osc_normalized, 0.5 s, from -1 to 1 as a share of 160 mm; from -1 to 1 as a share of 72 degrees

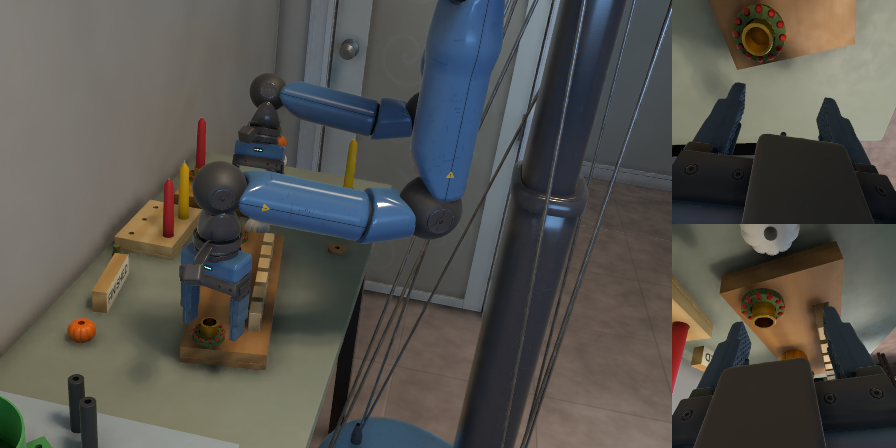R 419 -64 99, -3 42 -91, -100 -8 0, 72. L 361 347 102, 0 0 -100, -97 23 0, 71. Base. Camera 61 1308 803, 12 -88 -46, -98 -19 11

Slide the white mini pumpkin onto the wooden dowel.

[-0.015, -0.412, -0.053, -0.106, 0.005, -0.159, -0.52, 0.000, 0.000, 0.000, 0.000, 0.000, 0.000, -0.51, 0.000, 0.000, 0.000]
